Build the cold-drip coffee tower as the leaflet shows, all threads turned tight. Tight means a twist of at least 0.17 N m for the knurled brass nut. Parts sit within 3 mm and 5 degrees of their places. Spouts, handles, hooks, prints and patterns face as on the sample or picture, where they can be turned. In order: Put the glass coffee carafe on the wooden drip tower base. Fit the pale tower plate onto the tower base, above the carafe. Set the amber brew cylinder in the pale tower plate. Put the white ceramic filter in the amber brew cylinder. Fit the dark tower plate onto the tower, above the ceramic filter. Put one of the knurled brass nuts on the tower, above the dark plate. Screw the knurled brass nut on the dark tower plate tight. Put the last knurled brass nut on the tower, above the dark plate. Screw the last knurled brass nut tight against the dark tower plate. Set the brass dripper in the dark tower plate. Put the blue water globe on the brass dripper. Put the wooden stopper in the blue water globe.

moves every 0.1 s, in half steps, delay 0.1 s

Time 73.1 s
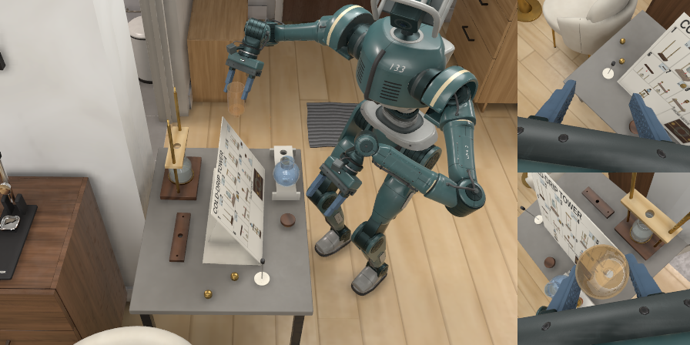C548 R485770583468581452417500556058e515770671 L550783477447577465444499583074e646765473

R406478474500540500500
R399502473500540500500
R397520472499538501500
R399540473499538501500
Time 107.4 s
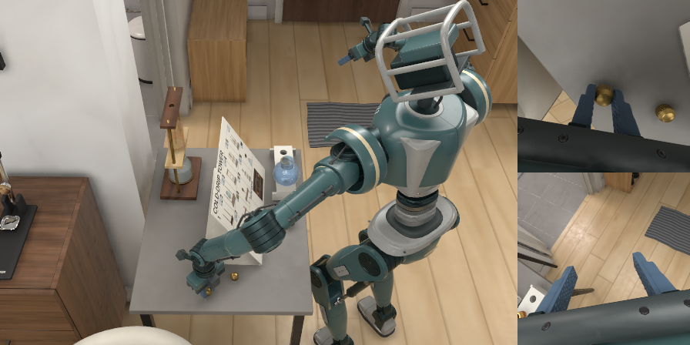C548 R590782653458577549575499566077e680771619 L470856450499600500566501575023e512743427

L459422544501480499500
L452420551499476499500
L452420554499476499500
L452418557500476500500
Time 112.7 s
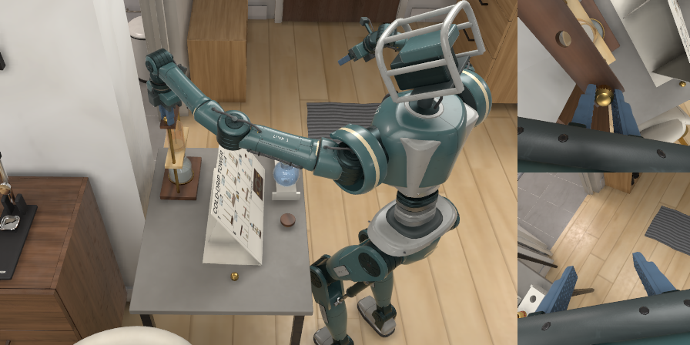C548 R590782653458577549575499566077e680772619 L437772549501600501560500420023e491732499

L500502500500604500500
L500502500500604500500
L500502500500606500500
L499504501499598499511
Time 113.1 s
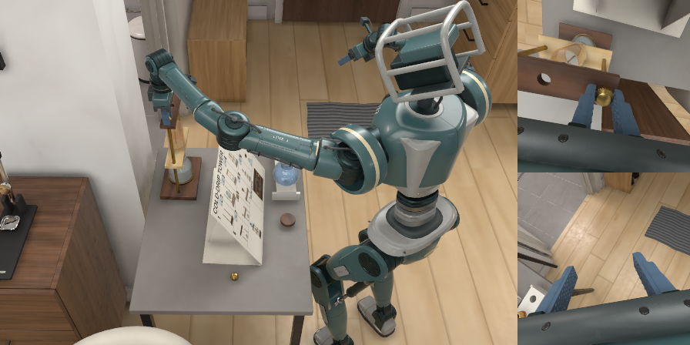C548 R590782653458577549575499566077e680772619 L437772549501600501489501401023e491732499

L499504501499562501500
hold
L499500499500504500500
L501498499
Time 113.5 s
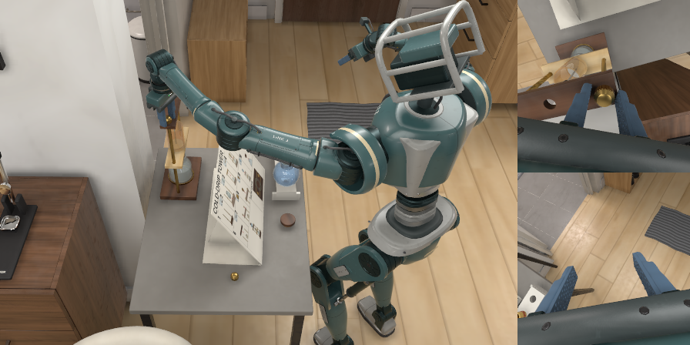C548 R590782653458577549575499566077e680772619 L437773549501600501454501411034e491732499

hold
hold
hold
L500500500500456500500
L499500501500414500500
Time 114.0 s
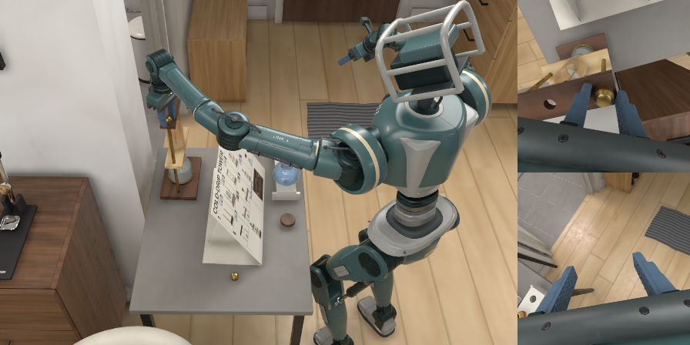C548 R590782653458577549575499566077e680771619 L437773549501600501453501411034e491732499

L500500500500396500500
L500500500500394500500
L499500499500392500500
L500500500500394500500
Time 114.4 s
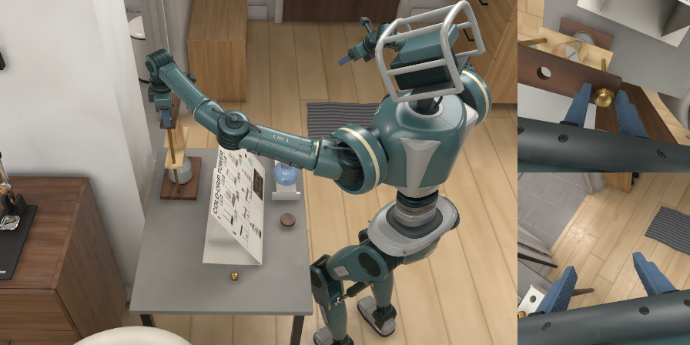C548 R590782653458577549575499566077e680772619 L437773549501600501521500402034e491732500

L500500500501394501500
L500500500501392501500
L500500500500392500500
L500500500500394500500
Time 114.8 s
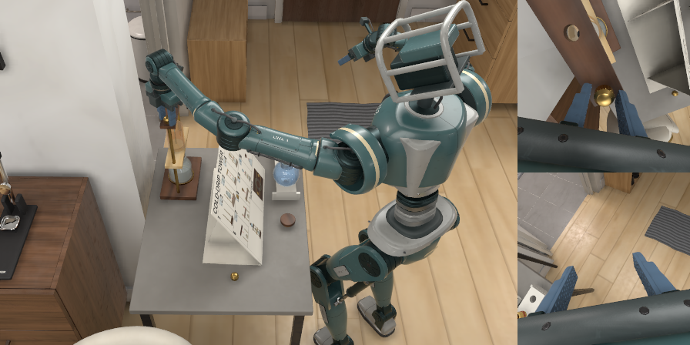C548 R590782653458577549575499566077e680772619 L437773549501600501583500445034e491733499

L501500501500394500500e501494496
L500500500500394500500
L500500500500392500500
L500500500500392500500
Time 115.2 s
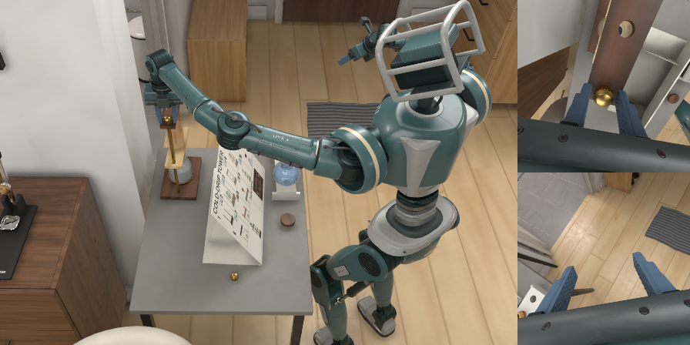C548 R590782653458577549575499566077e680771619 L437773549501600501598499519034e491732499

L500500500500392500500
L500500500501394501500
L500500500500394500500
L500500500500392500500
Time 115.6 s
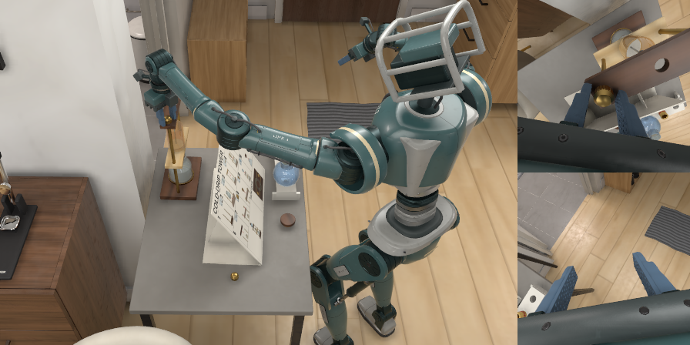C548 R590782653458577549575499566077e680771619 L437773549501600501557498582034e491732499

L500500500500392500500
L500500500500392500500
L500500500500394500500
L500500500500394500500
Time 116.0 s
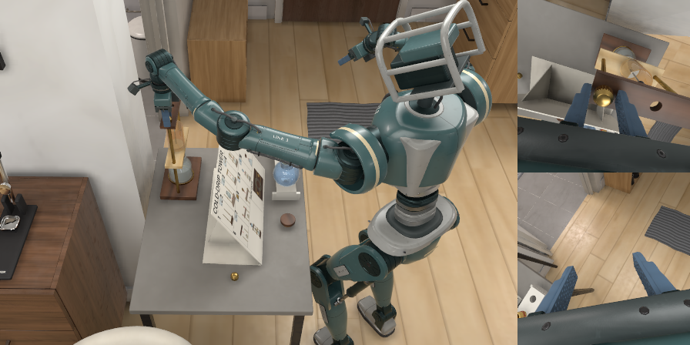C548 R590782653458577549575499566077e680771619 L437773549501600501482499598034e491732499

L500500500500392500500
L500502500500400500500
L500502500500436500500
L500500500
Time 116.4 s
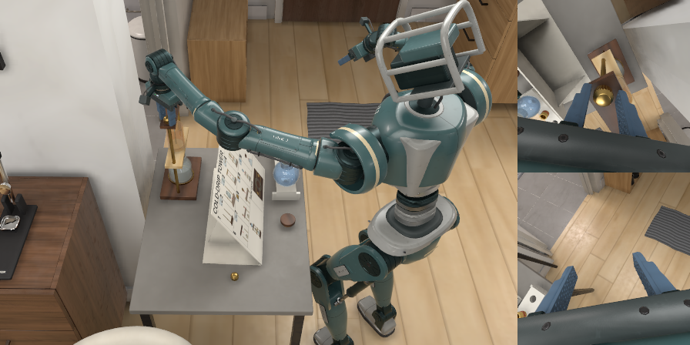C548 R590782653458577549575499566077e680771619 L437773549501600501419500559034e491733499

hold
L500500500500500500466
L500500500
hold
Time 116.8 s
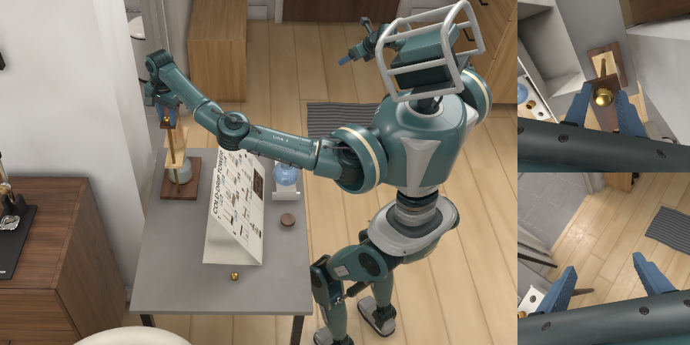C548 R590782653458577549575499566077e680771619 L437773549501600501413500550031e491733499

hold
hold
hold
L500500500500544500500
L500500500500588500500
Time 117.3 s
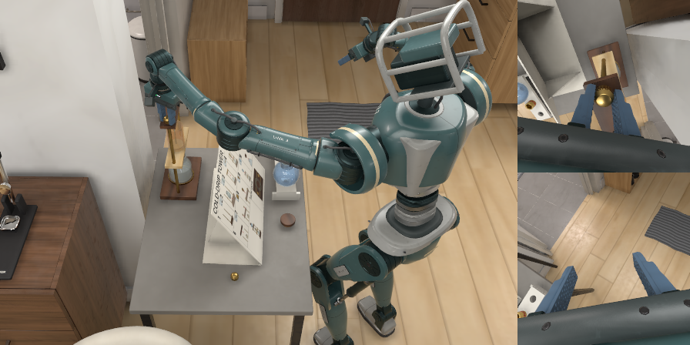C548 R590782653458577549575499566077e680771619 L437773549501600501413501549024e491733499

L500500500500608500500
L500500500500608500500
L500500500500610500500
L500500500500610500500
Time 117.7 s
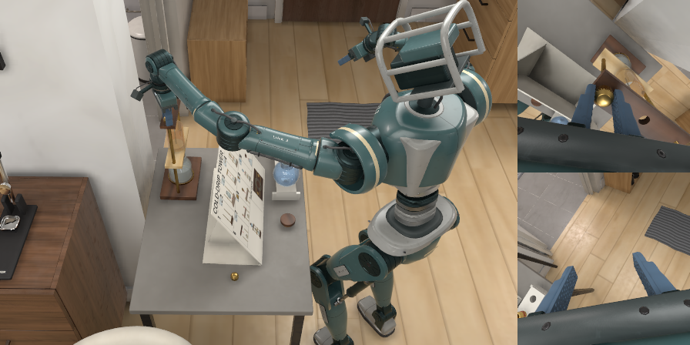C548 R590782653458577549575499566077e680771619 L437773549501600501466499594024e491733499

L500500500500608500500
L500500500500608500500
L500500500500608500500
L500500500500610500500
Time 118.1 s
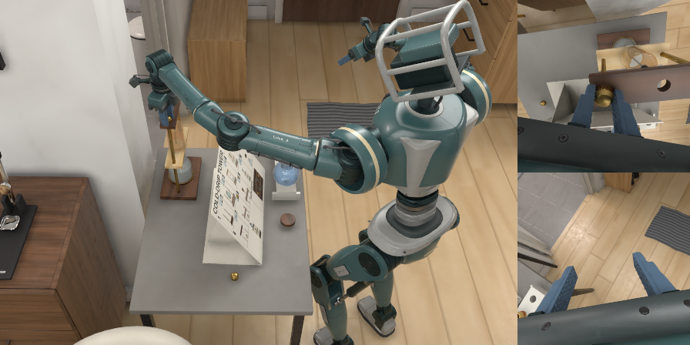C548 R590782653458577549575499566077e680771619 L437773549501600501542498591024e491733499

L500500500499610501500
L500500500499610501500
L500500500500608500500
L500500500500608500500
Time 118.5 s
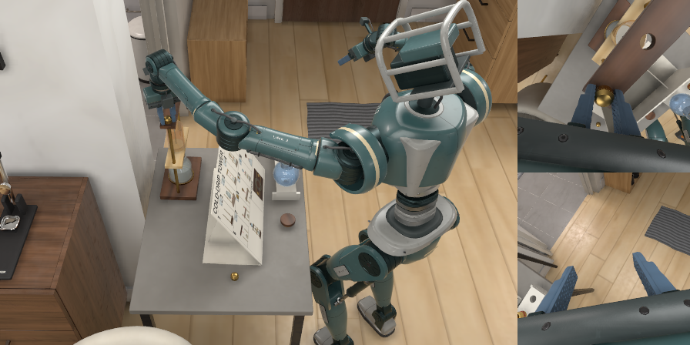C548 R590782653458577549575499566077e680771619 L437773549501600501594499533024e491733499

L500500500500610500500
L500500500500608500500
L500500500499608501500
L500500500500608500500
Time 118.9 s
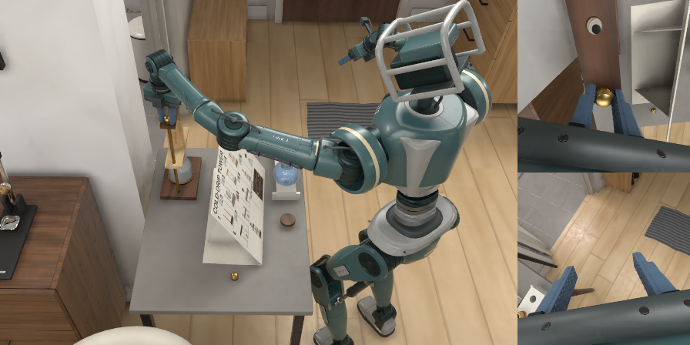C548 R590782653458577549575499566077e680771619 L437773549501600501590499456024e491733499

L500500500500610500500
L500500500500610500500
L500500500500610500500
L500500500500608500500
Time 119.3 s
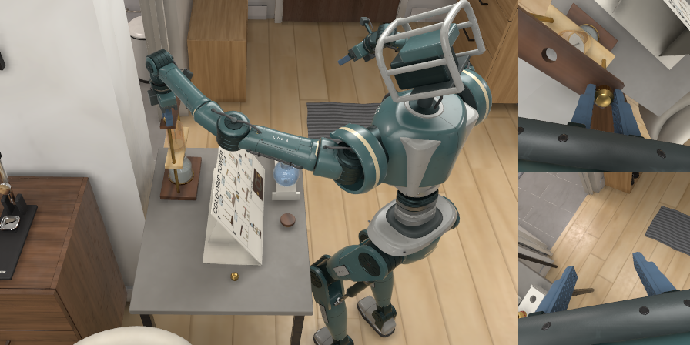C548 R590782653458577549575499566077e680771619 L437773549501600501532501405024e491733499

L500500500500608500500
L500500500499602501510
L500500500500566500500
hold
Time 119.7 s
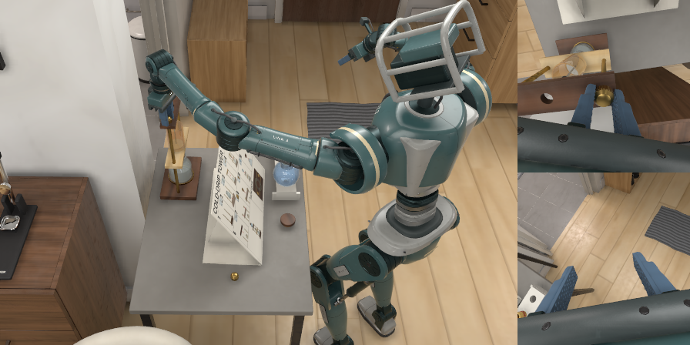C548 R590782653458577549575499566077e680771619 L437773549501600501457501410024e491732499

L499500501500504500500
hold
L500500500
hold
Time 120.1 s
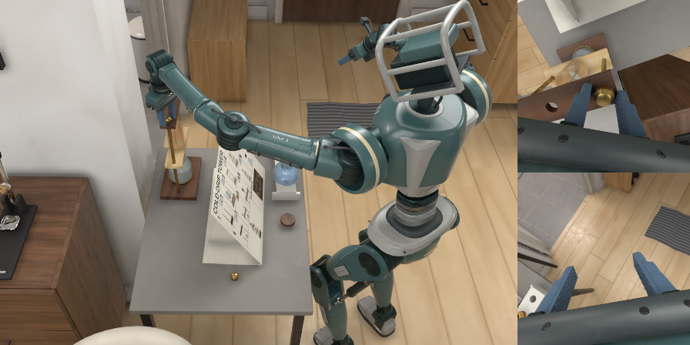C548 R590782653458577549575499566077e680771619 L437773549501600501447502415034e491732499

hold
L500500500500458500500
L500500500500414500500
L500500500500396500500
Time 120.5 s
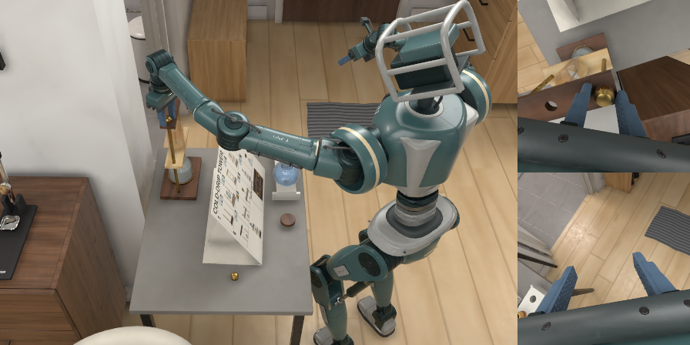C548 R590782653458577549575499566077e680771619 L437773549501600501457501410034e491732499

L500500500500394500500
L500500500500394500500
L500500500500394500500
L500500500500394500500
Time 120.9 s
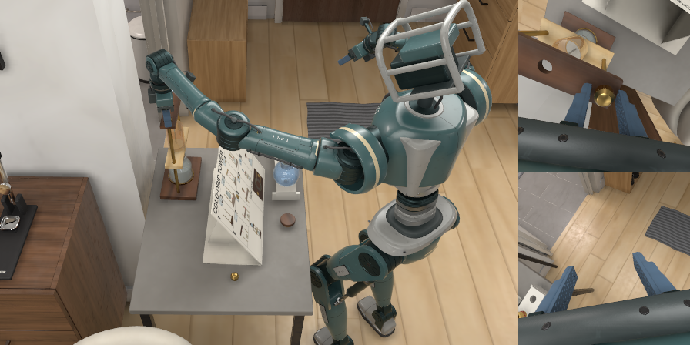C548 R590782653458577549575499566077e680771619 L437773549501600501531500405034e491733499

L500502500500394500500
L500502500500394500500e501494499
L500500500501396501500
L500498500501394501500
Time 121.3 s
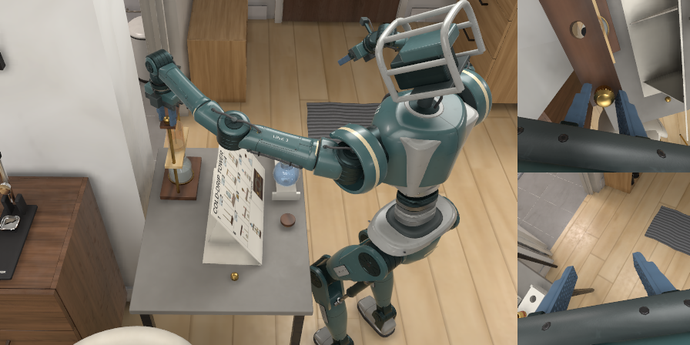C548 R590782653458577549575499566077e680771619 L437773549501600500588499453034e491732500

L500498500500392500500
L500500500500394500500
L501500501500394500500
L500500500501394501500
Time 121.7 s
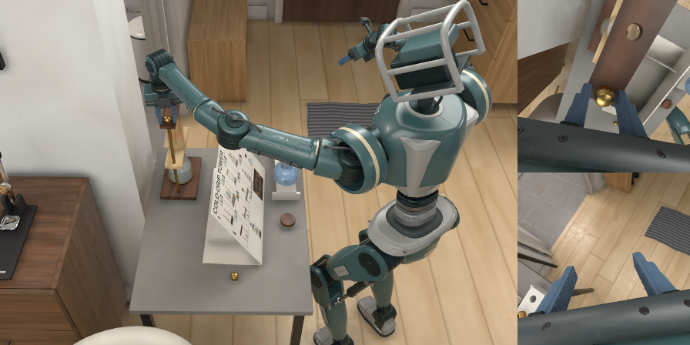C548 R590782653458577549575499566077e680771619 L437773549501600501596499529034e491732499

L500500500500394500500
L499500499500394500500
L500500500500394500500
L500500500500396500500
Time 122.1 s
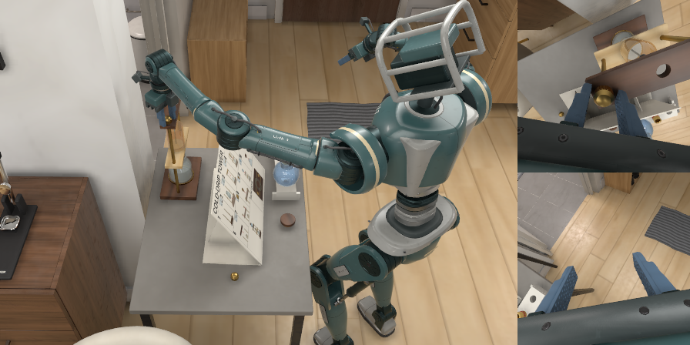C548 R590782653458577549575499566077e680771619 L437773549501600501549499587034e491732499

L500500500500394500500
L500500500500394500500
L500500500500394500500
L500500500500394500500
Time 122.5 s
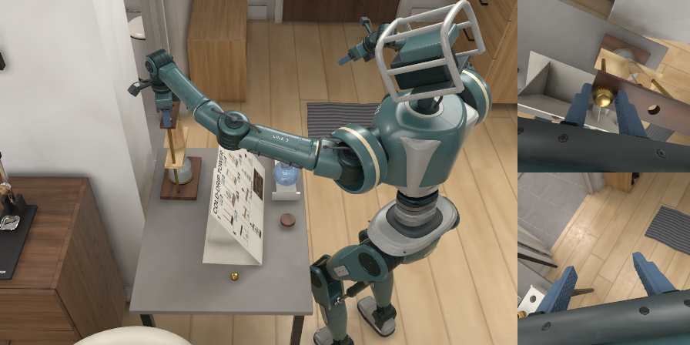C548 R590782653458577549575499566077e680771619 L437773549501600501475499597034e491733499

L500500500500400500500
L500502500500436500500
L500502500500476500500
L500500500
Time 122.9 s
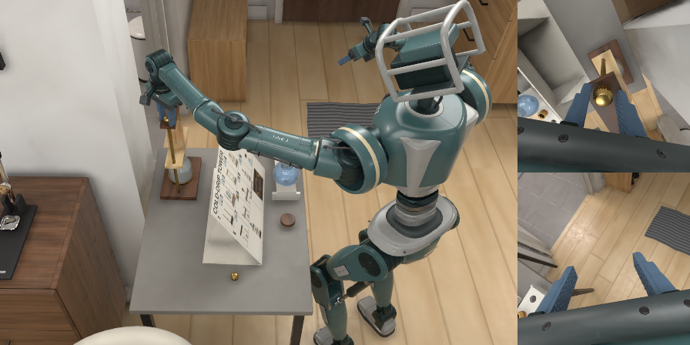C548 R590782653458577549575499566077e680771619 L437773549501600501421500562034e491733499

L500500500500500500466
hold
L500500500
hold
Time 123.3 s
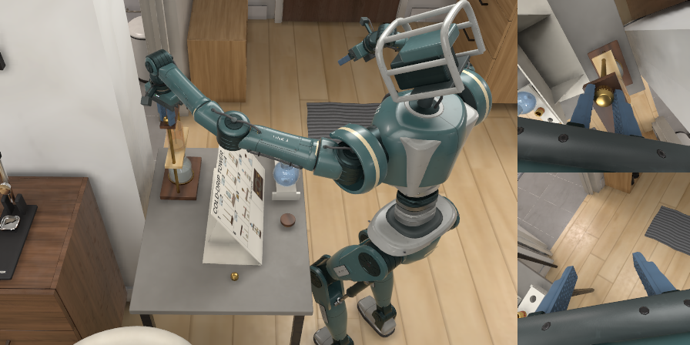C548 R590782653458577549575499566077e680771619 L437773549501600501420500560025e491733499

hold
hold
L500500500500544500500
L500500500500586500500
L500500500500604500500
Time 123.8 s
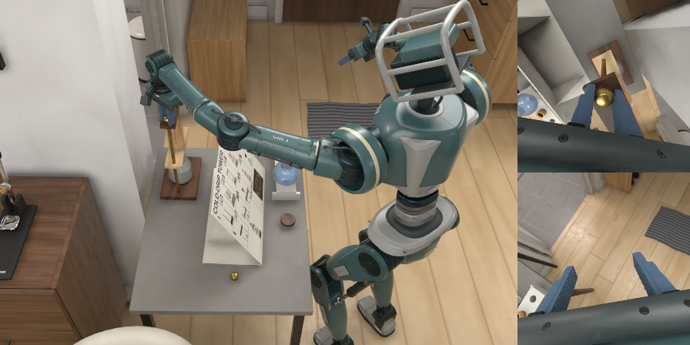C548 R590782653458577549575499566077e680771619 L437773549501600501427500568024e491733499

L500500500500604500500
L500500500500606500500
L500500500500606500500
L500500500500606500500
